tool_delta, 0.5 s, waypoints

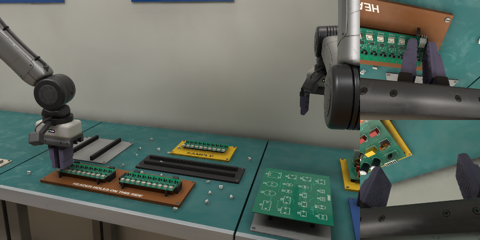R 364 234 868, 8 99 11, -83 0 56, 94. L -284 346 812, 0 100 0, -94 0 34, 12. Base. Camera 1186, 0 28 96, 100 0 0

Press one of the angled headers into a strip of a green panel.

R500500500500500500500 L500492509500501501500
